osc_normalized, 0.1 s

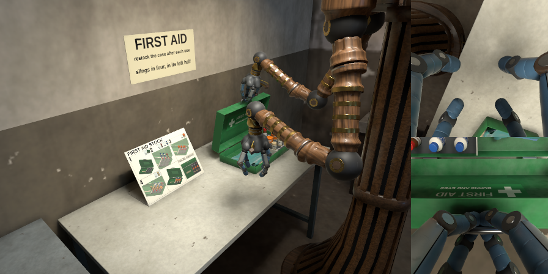R 732 -299 1165, 34 -4 -94, 74 63 24, 0, tips 0 -10 179, 10 0 179, 0 9 179, -10 0 178. L 383 265 1019, 0 0 -100, 43 90 -1, 80, tips 0 50 179, 50 0 179, 0 -50 179, -50 0 179. Base. Camera -126 1296 1678, 56 -73 -40, -81 -59 -5

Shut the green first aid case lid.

[-0.064, 0.010, -0.012, -0.002, -0.020, 0.000, 1.00, 0.000, 0.014, -0.012, -0.019, 0.000, -0.018, 0.000, -0.020, -0.019, 0.018, 0.003, -0.016, 0.000, 0.000, 0.000, 0.000, 0.000, 0.000, 0.18, 0.000, 0.000, 0.000, 0.000, 0.000, 0.000, 0.000, 0.000, 0.000, 0.000, 0.000, 0.000, 0.000, 0.000, 0.000]
